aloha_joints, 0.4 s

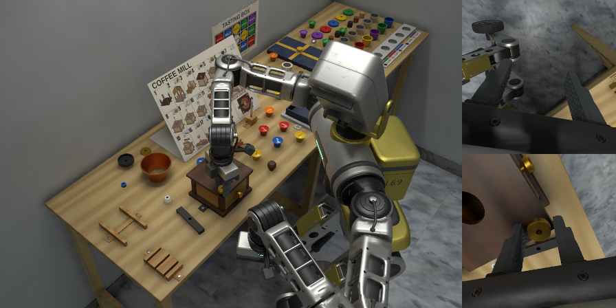R joints 94 30 -93 115 -87 88 -122, 365 -68 119, 0 0 -100, -45 89 0, 34. L joints 83 72 -64 134 -78 105 138, 301 260 183, 0 0 -100, 97 -26 0, 63. Torso joints 325. Base. Camera 430 829 1140, -7 -71 -70, -99 10 0
[1.449, 1.256, -1.125, 2.345, -1.364, 1.828, 2.415, 0.58, 1.648, 0.522, -1.622, 1.999, -1.515, 1.528, -2.130, 0.31, 0.325, 0.000, 0.000, 0.000]

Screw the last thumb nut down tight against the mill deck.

[1.437, 1.260, -1.132, 2.349, -1.378, 1.817, 2.412, 0.58, 1.627, 0.515, -1.615, 1.994, -1.531, 1.541, -2.877, 0.00, 0.330, 0.000, 0.000, 0.000]
